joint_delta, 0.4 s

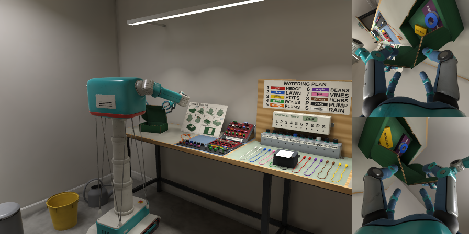R joints 51 45 -45 77 116 -74 -60, 497 -150 1065, -15 78 -60, 13 62 78, 68, tips 0 -41 123, 41 0 123, 0 40 123, -41 0 123. L joints 50 37 -43 83 -76 67 134, 490 71 1064, -9 -80 -59, -17 60 -78, 68, tips 0 41 123, 40 0 123, 0 -40 123, -40 0 123. Torso joints 585. Base. Camera -1539 -1338 1454, 87 46 -20, 46 -89 -2

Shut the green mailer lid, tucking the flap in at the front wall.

R477576434744293720725499t500501500i500500500m500500500r500500500 L500540416698233360776499t500499500i500500500m500500500r500500500
